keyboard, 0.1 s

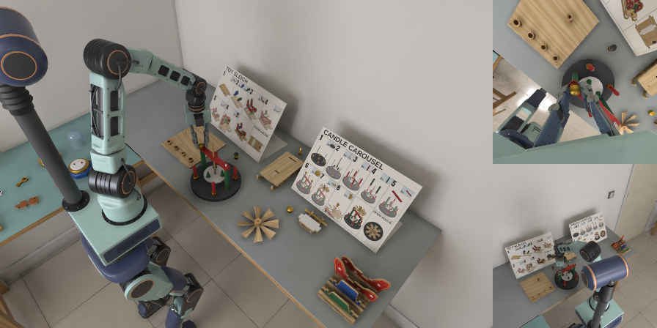R -180 964 1028, 0 100 0, 97 0 22, 25. Base. Camera 1148, 0 73 69, 100 0 0

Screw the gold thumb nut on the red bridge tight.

> e11 x8
